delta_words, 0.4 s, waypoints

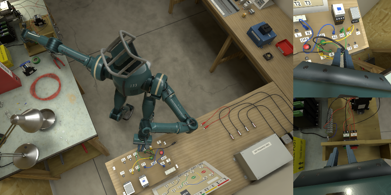R -893 1341 1076, -32 83 46, 82 -1 58, 26. L -27 1355 222, -15 87 -47, -99 -14 6, 11. Base. Camera 1532, 1 92 40, 100 -1 0

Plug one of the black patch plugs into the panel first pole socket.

R away 1 tipaway 0 L left 30 down 72 near 15 tipnear 7 cw 4 tipright 7 close 10 B500500500
